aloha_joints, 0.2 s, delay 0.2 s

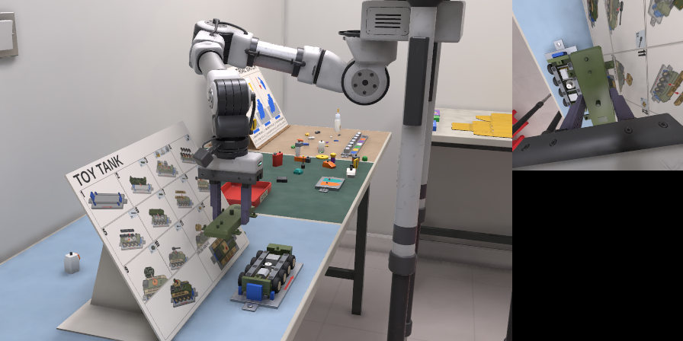R joints -10 103 -97 116 -81 78 33, 407 406 123, 0 0 -100, 100 3 0, 45. Torso joints 657. Base. Camera 5 1373 520, 33 -90 -28, -94 -34 1
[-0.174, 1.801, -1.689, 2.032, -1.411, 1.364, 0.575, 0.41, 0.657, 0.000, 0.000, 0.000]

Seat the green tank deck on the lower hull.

[-0.206, 1.760, -1.757, 2.041, -1.482, 1.318, 0.618, 0.32, 0.657, 0.000, 0.000, 0.000]
